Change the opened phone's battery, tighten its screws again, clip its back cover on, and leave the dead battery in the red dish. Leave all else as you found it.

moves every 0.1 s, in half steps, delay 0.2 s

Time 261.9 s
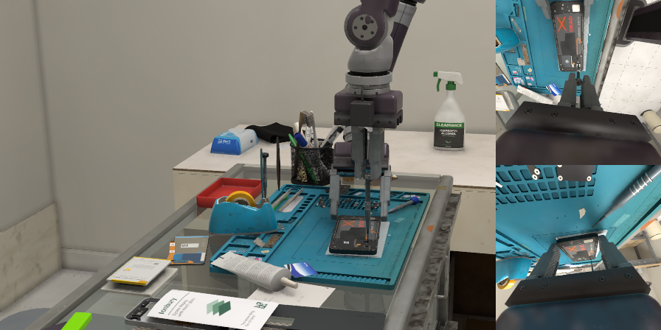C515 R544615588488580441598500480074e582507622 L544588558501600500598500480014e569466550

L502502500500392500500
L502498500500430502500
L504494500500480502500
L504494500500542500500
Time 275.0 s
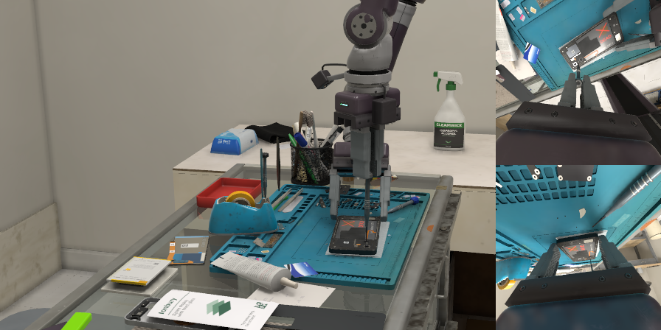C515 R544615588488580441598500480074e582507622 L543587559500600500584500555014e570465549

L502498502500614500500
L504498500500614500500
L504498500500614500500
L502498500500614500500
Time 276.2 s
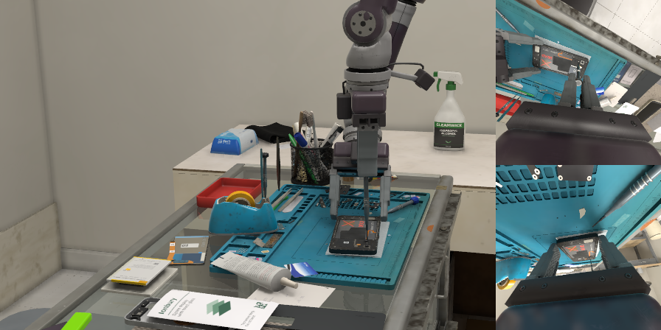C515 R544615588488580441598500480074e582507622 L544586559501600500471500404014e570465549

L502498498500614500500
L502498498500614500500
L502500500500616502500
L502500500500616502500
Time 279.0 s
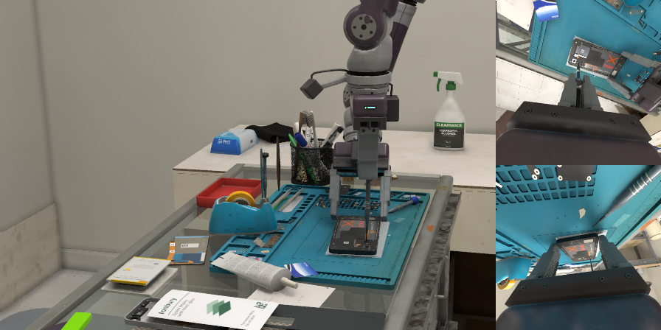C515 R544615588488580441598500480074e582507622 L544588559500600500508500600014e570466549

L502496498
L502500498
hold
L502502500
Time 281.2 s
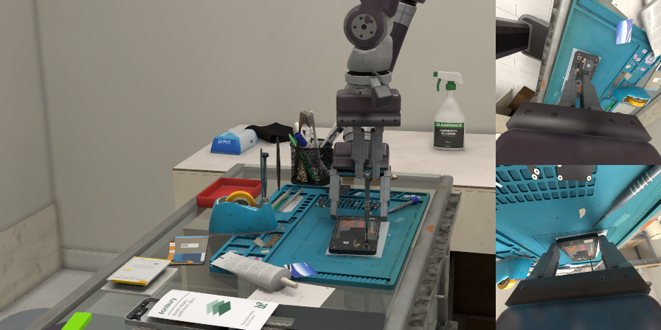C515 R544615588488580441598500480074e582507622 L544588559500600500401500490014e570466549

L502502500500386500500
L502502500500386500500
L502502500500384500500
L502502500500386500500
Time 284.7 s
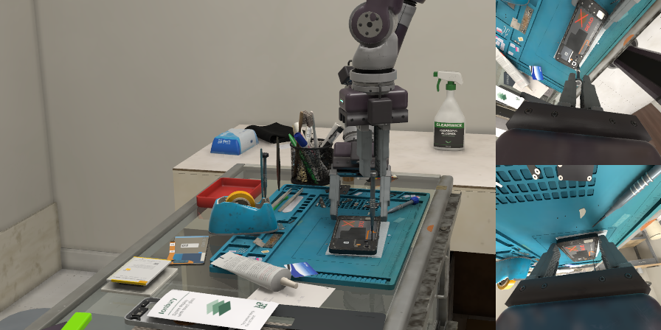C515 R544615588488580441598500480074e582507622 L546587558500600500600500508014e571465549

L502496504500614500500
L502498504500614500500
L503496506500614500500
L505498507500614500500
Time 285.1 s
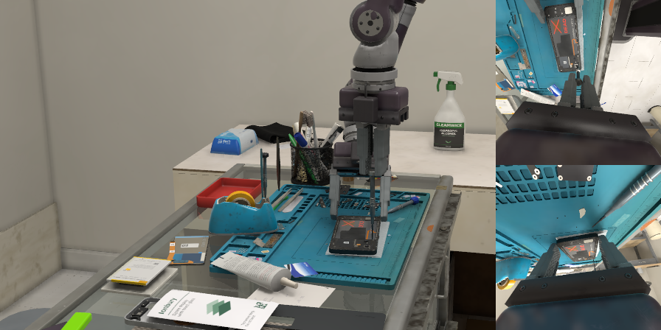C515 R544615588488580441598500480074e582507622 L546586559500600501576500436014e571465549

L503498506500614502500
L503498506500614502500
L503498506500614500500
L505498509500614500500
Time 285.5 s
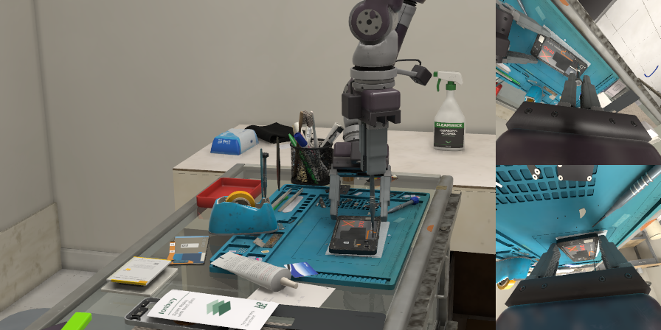C515 R544615588488580441598500480074e582507622 L546586560500600501504501400014e572465550

L505498509500614500500
L505498507500614502500
L503498506500614502500
L504500504500614502500
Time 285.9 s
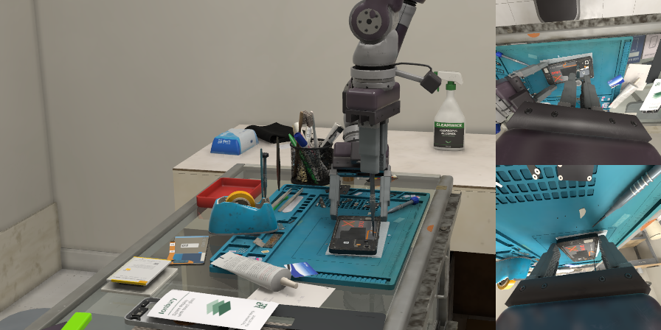C515 R544615588488580441598500480074e582507622 L546586561501600500429501430014e572465551

L504500504500614500500
L504500502500614500500
L504500502500616502500
L504500502500614502500
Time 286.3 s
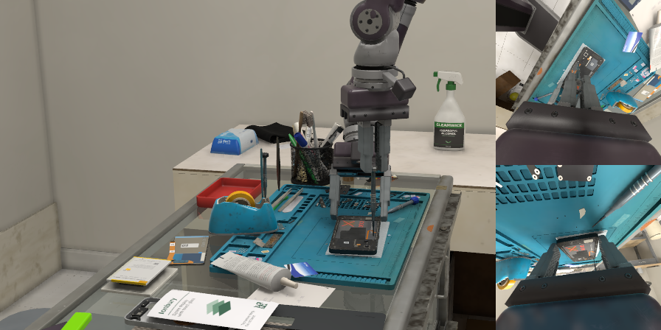C515 R544615588488580441598500480074e582507622 L547586562501600500400501505014e572465551

L504498500500614502500
L504498500500614500500
L502498500500614500500
L502498500500614500500
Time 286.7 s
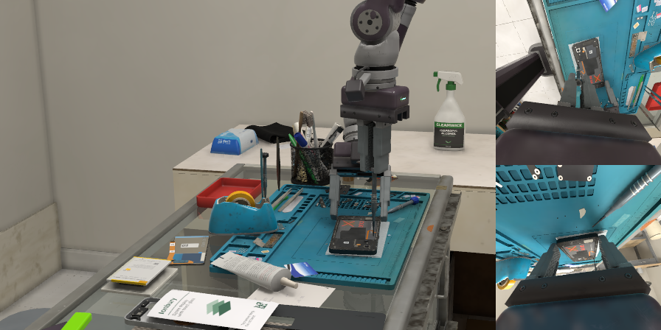C515 R544615588488580441598500480074e582507622 L547586563500600500436500577014e572465552

L502498498500608502500
L502500498500568502500
L504502500500526500500
hold
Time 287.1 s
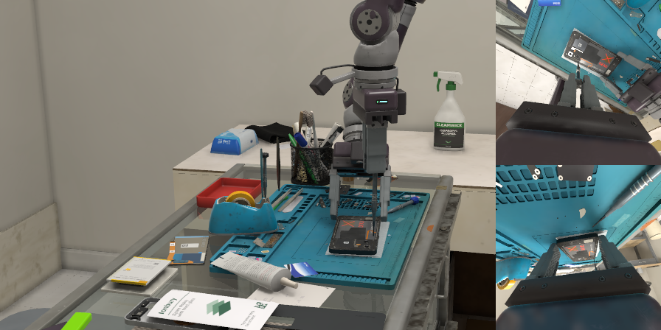C515 R544615588488580441598500480074e582507622 L547586562500600500509500600014e572465551

L502500500
hold
hold
hold
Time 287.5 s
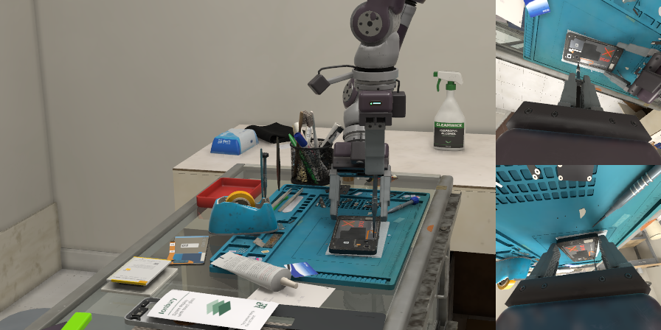C515 R544615588488580441598500480074e582507622 L547587562500600500513500599014e572466552

L502500500
L502504500
L502506500
L502504500
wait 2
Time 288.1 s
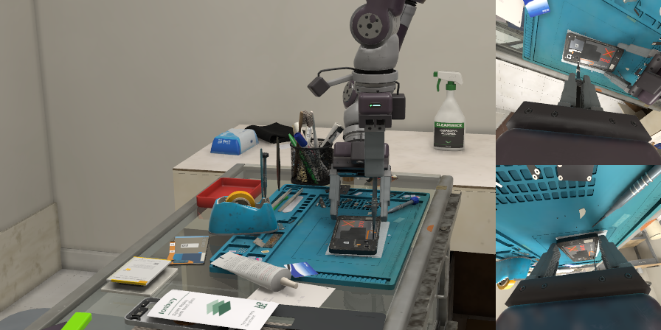C515 R544615588488580441598500480074e582507622 L547588562501600500513500599014e571466552

L502502500
hold
L502502500500496500500
L502502500500490500500
L502502500500484502500
L502502500500480502500
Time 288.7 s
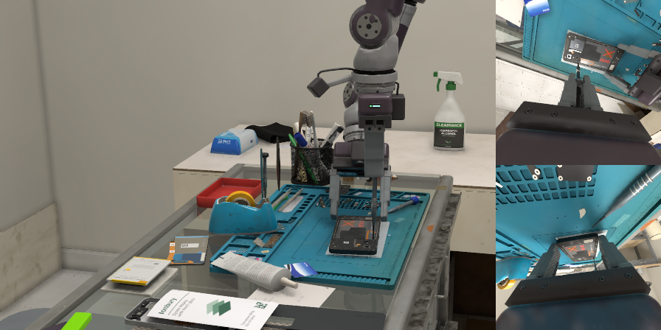C515 R544615588488580441598500480074e582507622 L547588562501600500510500599014e571466552

L504502500500476500500
L502502500500472500500
L502502500500466500500
L502502500500458500500
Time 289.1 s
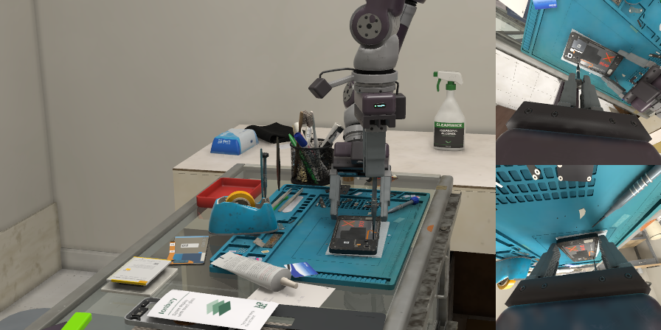C515 R544615588488580441598500480074e582507622 L547588563500600500494500600014e571466552

L502502500500446500500e492500503
L502502500500434500500
L502502500502414500500
L502502500502396500500
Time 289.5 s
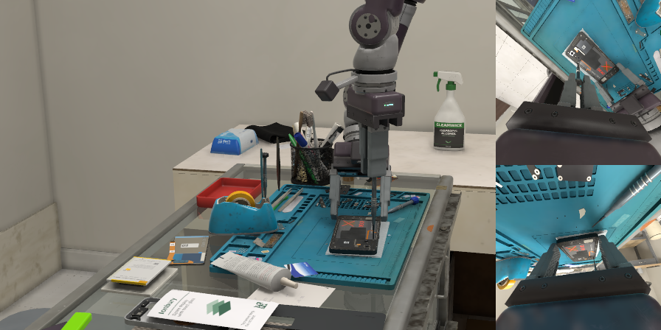C515 R544615588488580441598500480074e581507622 L547588563500600500458500591014e570466552

L502502500500386500500
L502502500500384500500
L502502500500384500500
L502502500500384500500
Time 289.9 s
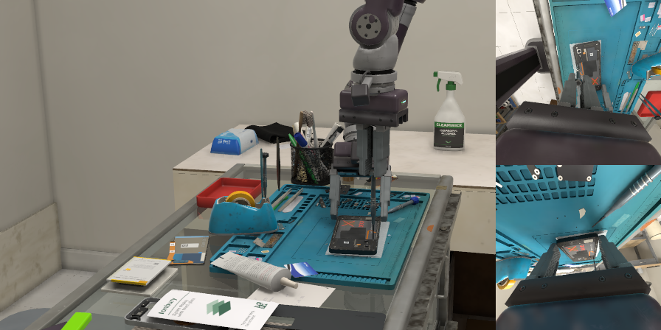C515 R544615588488580441598500480074e581507622 L546588563500600500406500534014e570466552

L502502500500384500500
L502502498502386500500
L502502498502384500500
L502502500500384500500
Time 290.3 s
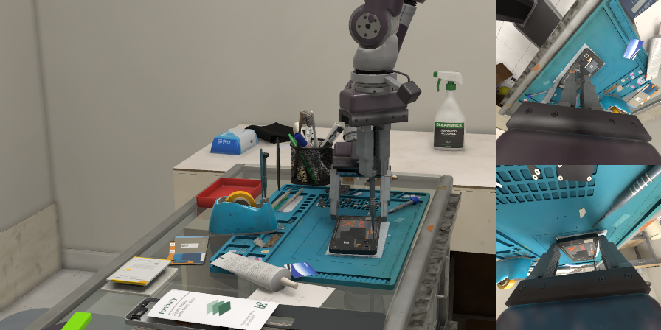C515 R544615588488580441598500480074e581507622 L546588562500600500412500453014e570466552

L502502500500384500500
L502502500500384500500
L504502498502382500500
L504502500502384500500
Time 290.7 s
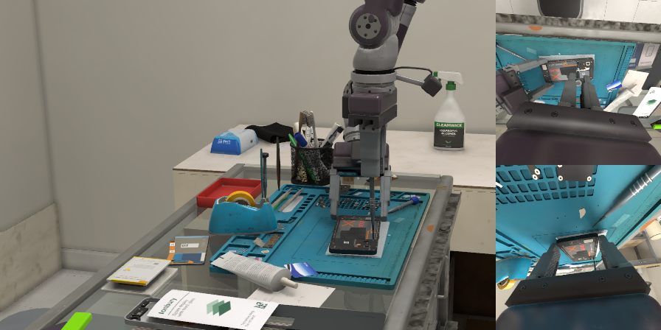C515 R544615588488580441598500480074e581507622 L546588562500600500475500403014e570466552

L504502500502384500500
L502502500500384498500
L502502500500384500500
L504502500502384500500
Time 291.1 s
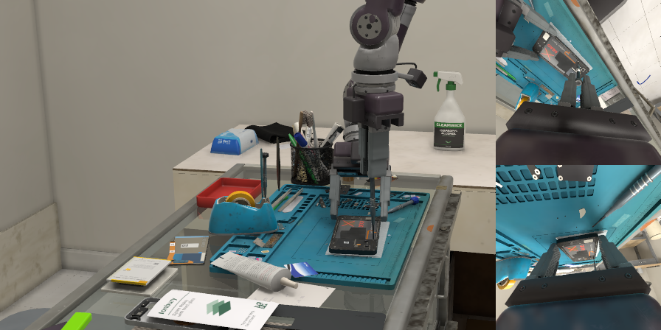C515 R544615588488580441598500480074e581507622 L546588562500600500555500417014e570466552

L504502500502384500500
L504502500500384500500
L502502500500384500500
L502502500500382500500
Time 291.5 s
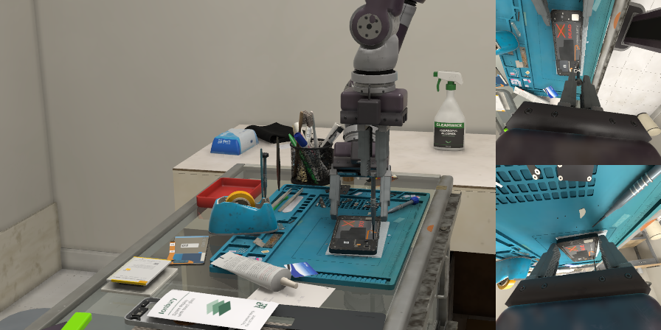C515 R544615588488580441598500480074e581507622 L547588562500600500599500485014e570466552

L502502500500384500500
L504500500500390502500
L502496500500430502500
L502492500
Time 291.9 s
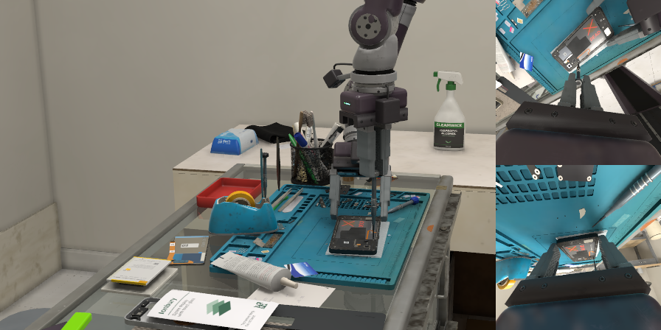C515 R544615588488580441598500480074e581507622 L547588562501600500579500562014e570466552

L502492500500494500500
hold
hold
hold
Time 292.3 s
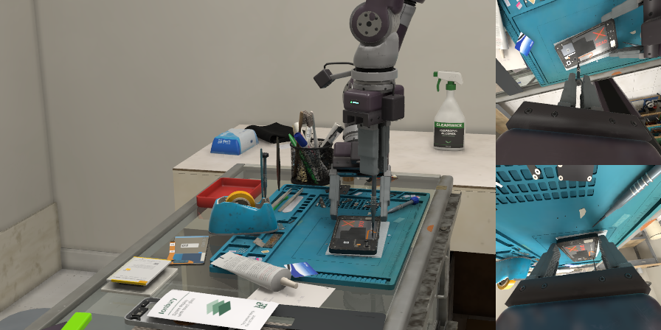C515 R544615588488580441598500480074e581507622 L547587562500600500570500571014e571465552

L502498500500546500500
L502498500500590500500
L502498500500610500500
L504498500500610500500
L504498500500610500500
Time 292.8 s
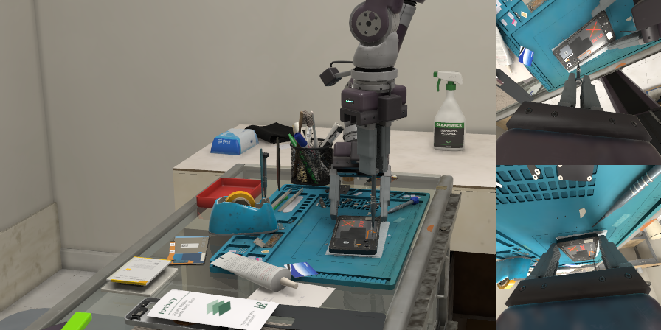C515 R544615588488580441598500480074e581507622 L547587562500600500593500537014e571465552

L502500500500610500500
L500500500500610500500
L502498500500610500500
L502498500500610500500
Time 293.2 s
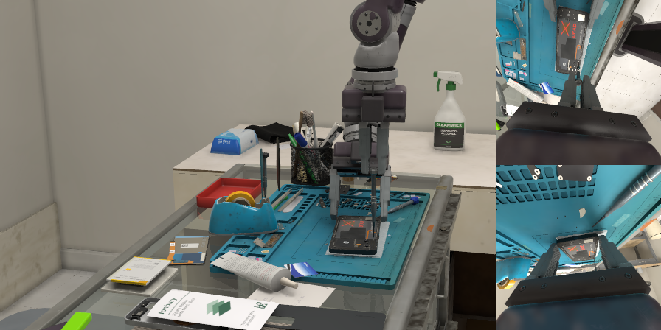C515 R544615588488580441598500480074e581507622 L547587562500600500591500458014e571465552

L502498500500610500500
L502498500500612500500
L502498500500612500500
L502498500500612500500
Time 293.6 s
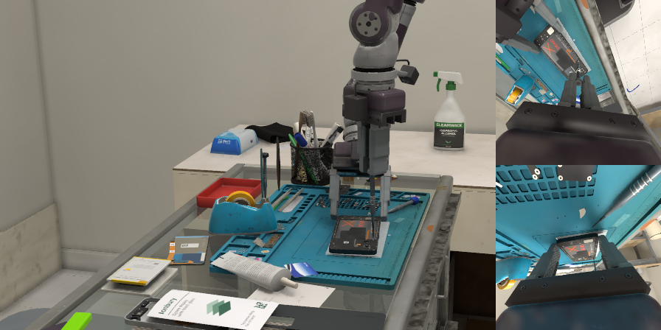C515 R544615588488580441598500480074e581507622 L546587562500600500534500406014e571465552

L502498500500612500500
L504498500500610500500
L504498500500612502500
L502498500500610502500
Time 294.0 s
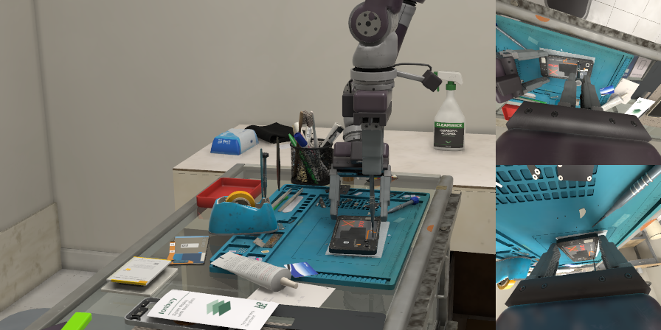C515 R544615588488580441598500480074e581507622 L546587562501600500455501411014e571465552

L502498500500610500500
L502498500500610500500
L502500500500610502500
L502500500500610502500
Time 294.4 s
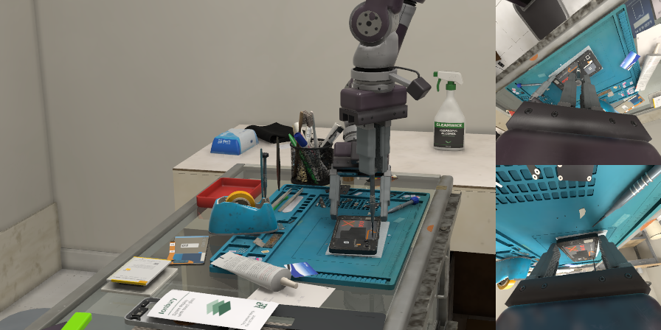C515 R544615588488580441598500480074e581507622 L546587562501600500405501470014e571465552

L504498500500612502500
L504496500500610502500
L502498500500612500500
L502498500500612500500
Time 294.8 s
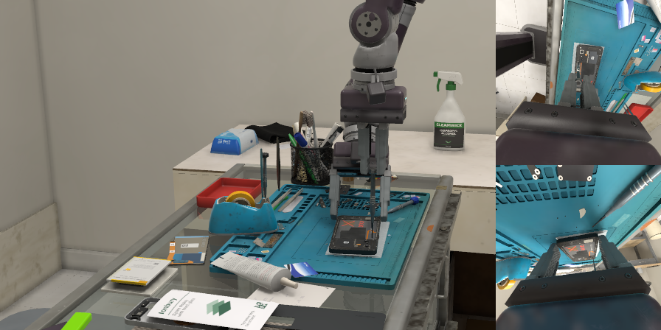C515 R544615588488580441598500480074e581507622 L547587562500600500412500548014e571465552

L502498500500612502500
L504498500500610502500
L504498500500604500500
L502500500500566500500
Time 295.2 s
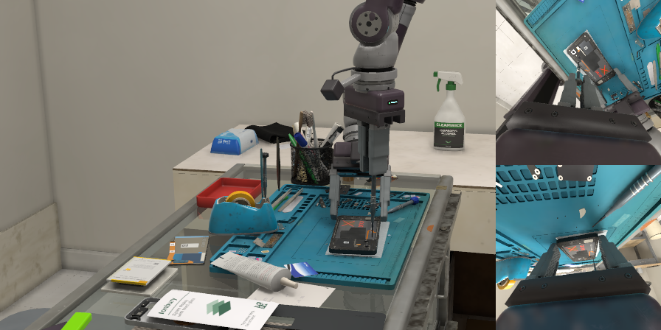C515 R544615588488580441598500480074e581507622 L547587562500600500474500597014e571465552

L502500498500526500500
hold
L502498500
hold
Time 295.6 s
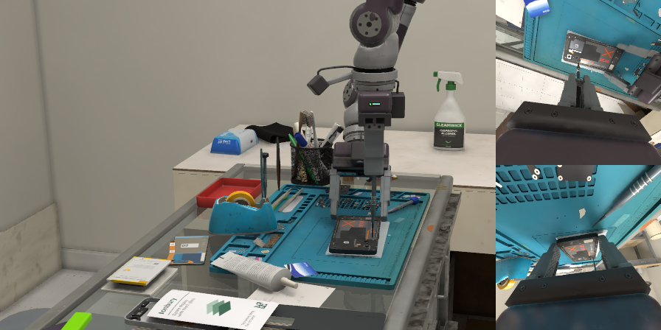C515 R544615588488580441598500480074e581507622 L547587562500600500514500599014e571465552

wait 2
L504500498
L504502498
L504502498
L502502500
L502502500
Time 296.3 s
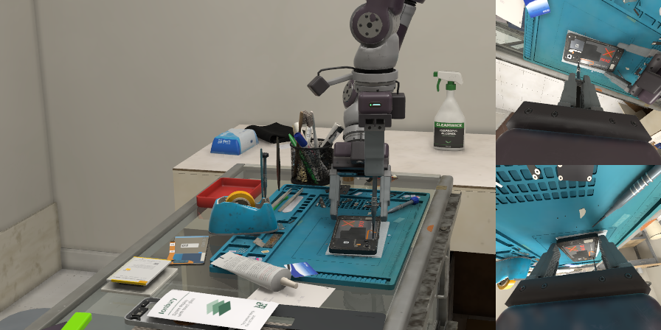C515 R544615588488580441598500480074e581507622 L547588562501600500514500599014e571466552

hold
hold
hold
L502500500500494500500
L502500500500454500500
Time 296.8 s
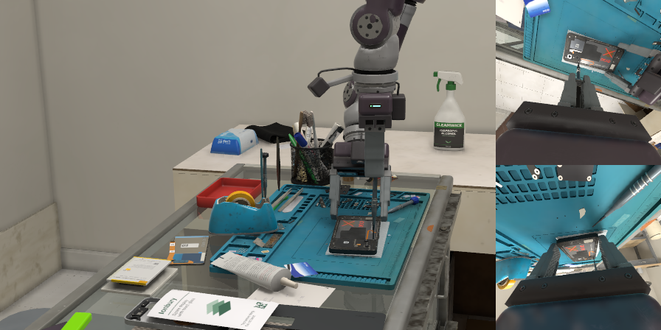C515 R544615588488580441598500480074e581507622 L547588562501600500514500599014e570466552

L502500500500412500500
L502500500500388500500
L502500502500386502500
L500500502500386502500
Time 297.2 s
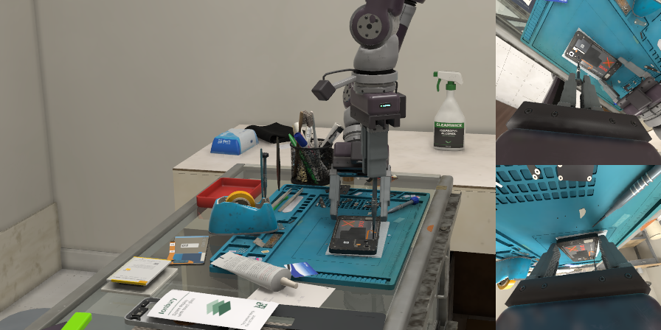C515 R544615588488580441598500480074e581507622 L547588562501600500462500592014e570466552

L500500500500384500500
L500500500500384500500
L500500500500384500500
L502500500500384500500
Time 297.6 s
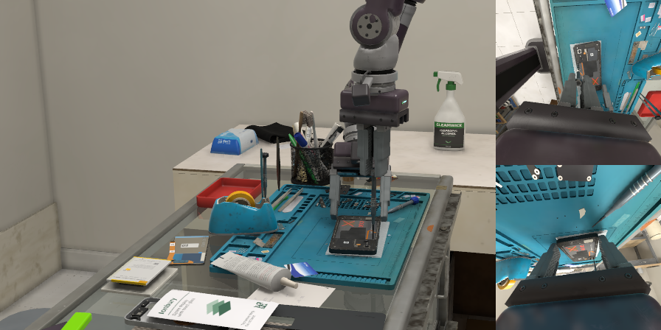C515 R544615588488580441598500480074e581507622 L547588562500600500406500534014e570466552

L500500500500386500500
L500500500500386500500
L500500500500384500500
L502500498500386502500
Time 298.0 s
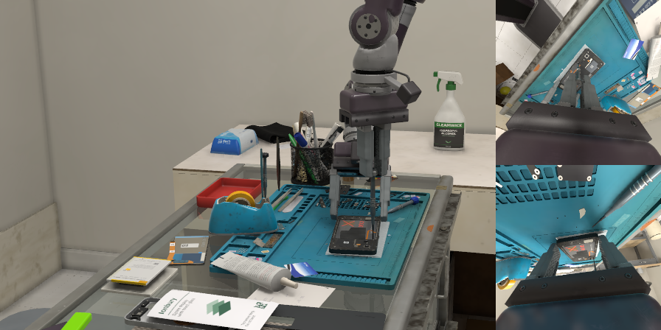C515 R544615588488580441598500480074e581507622 L546588562501600500412501453014e570466552

L502500498500386502500
L502500498500386500500
L502500498500384500500
L502500500500384500500
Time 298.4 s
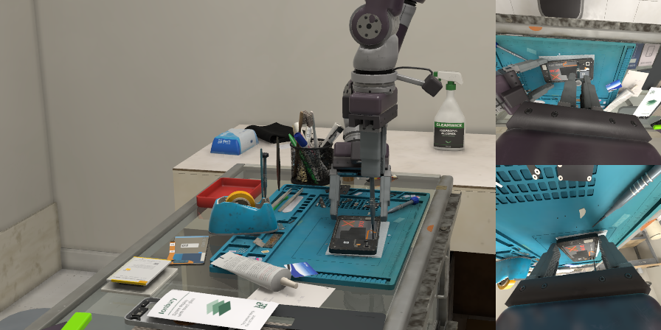C515 R544615588488580441598500480074e581507622 L546588562500600500475500403014e570466552

L502500500500384500500
L502500500500386500500
L502500500500386502500
L504500500500386502500
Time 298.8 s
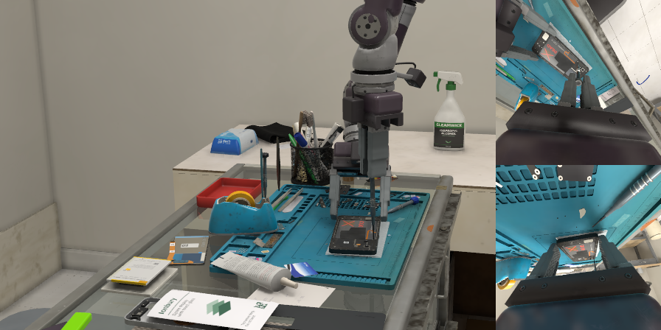C515 R544615588488580441598500480074e581507622 L546588562501600500555499417014e570466552

L504500500502384502500
L502500500502386500500
L502500500502384500500
L502500500500384500500
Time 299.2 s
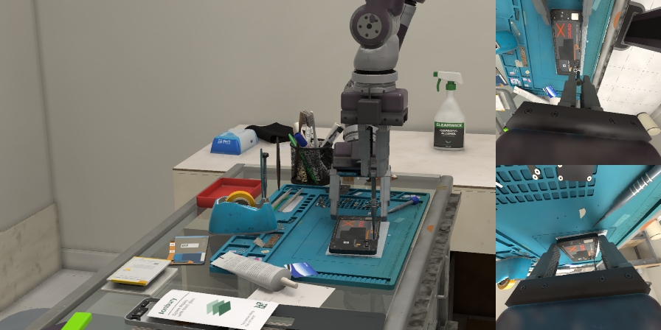C515 R544615588488580441598500480074e581507622 L547588562501600500599500485014e570466552

L502500500500392500500
L502496500500432500500
L502492500500482502500
L502492500500542502500
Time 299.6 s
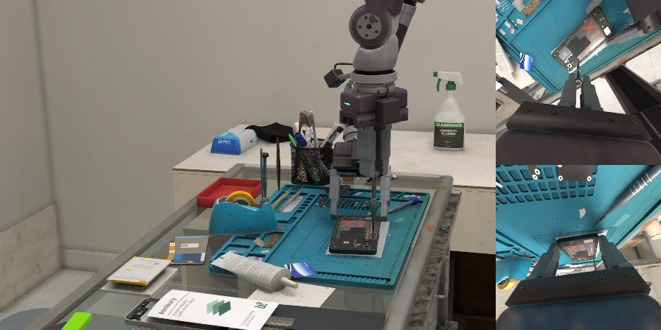C515 R544615588488580441598500480074e581507622 L547588562501600501585499553014e570466552

L504494500500588500500
L502498500500610500500
L502498500500614500500
L502498500500614500500
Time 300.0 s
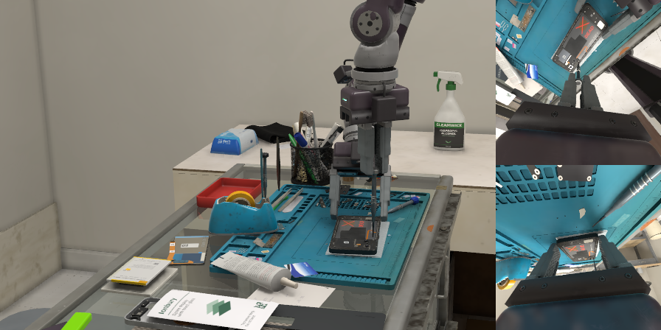C515 R544615588488580441598500480074e581507622 L547587562500600500600500505014e571465552

L502498500500614500500
L502498500500614500500
L502498500500616502500
L502498500500616502500
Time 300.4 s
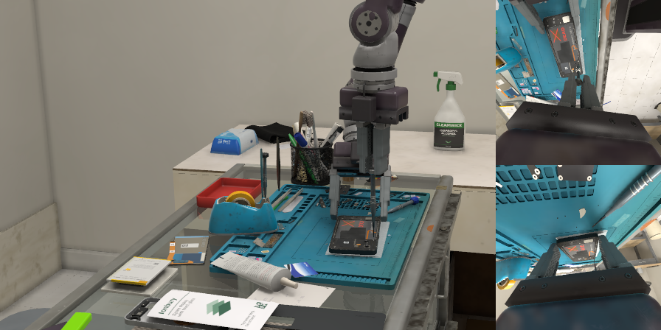C515 R544615588488580441598500480074e581507622 L546587562501600500571500430014e571465552

L502498500500614500500
L502498500500616500500
L502498500500614500500
L502498500500614500500
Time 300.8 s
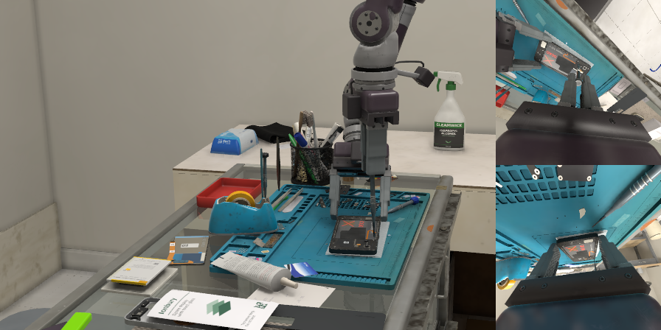C515 R544615588488580441598500480074e581507622 L546587562500600501495501400014e571465552

L502498500500616502500
L504500500500614502500
L504498500498616502500
L502498502498614500500
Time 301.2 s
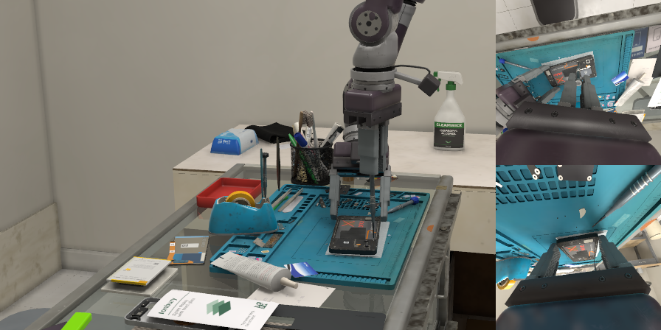C515 R544615588488580441598500480074e581507622 L546587562500600501423501436014e571465552

L502498502500614500500
L502498500500614500500
L504498500500614502500
L504498500500614502500
